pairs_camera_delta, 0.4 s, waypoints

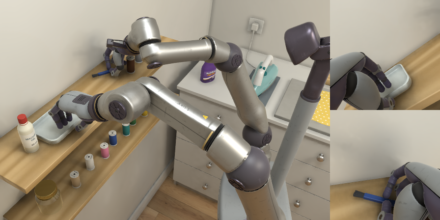R -186 -126 1133, -35 77 54, -35 -64 69, 0, tips 17 40 113, 24 60 115, 6 32 79, -11 28 71. L -245 34 895, -35 58 73, 81 58 -7, 20, tips 16 -33 137, 24 -70 138, 6 -70 138, -13 -70 134. Camera 1892, 3 -75 -66

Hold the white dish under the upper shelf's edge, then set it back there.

R: position x=+0 y=+0 z=+0 thumb thumb_x=+0 thumb_y=+0 thumb_z=+0 index index_x=+0 index_y=+1 index_z=+0 middle middle_x=+0 middle_y=+0 middle_z=+1 ring ring_x=+0 ring_y=+0 ring_z=+0 | L: position x=+0 y=+4 z=+4 grip=-1 thumb thumb_x=+0 thumb_y=+0 thumb_z=+0 index index_x=+0 index_y=+0 index_z=+0 middle middle_x=+0 middle_y=+0 middle_z=+0 ring ring_x=+0 ring_y=+1 ring_z=+0
